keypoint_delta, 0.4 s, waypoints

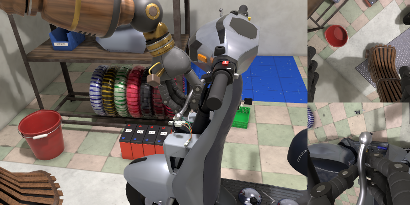R 57 383 592, 38 91 -14, -85 41 34, 0, tips 0 -7 145, 23 10 147, 0 9 147, -23 5 147. L -595 201 1471, 0 100 0, 53 0 -84, 126, tips 0 76 145, 23 -74 147, 0 -74 147, -23 -74 147. Camera 1363, -4 53 85, 100 8 0

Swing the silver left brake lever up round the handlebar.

R500500500t500520488i500486494m500484494r500490495 L500500500500500500500500500
